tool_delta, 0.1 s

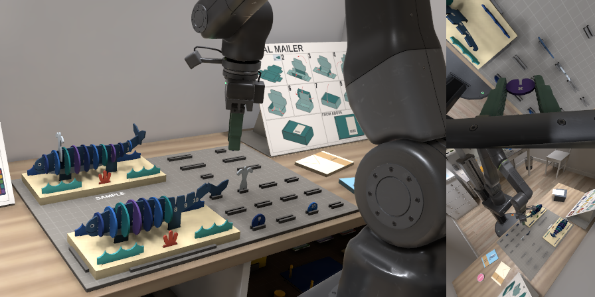R 50 328 932, 0 100 0, -1 0 100, 37. Base. Camera 487, 3 35 94, 100 -9 0

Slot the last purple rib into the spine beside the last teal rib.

R533462494500501480494 B500500500
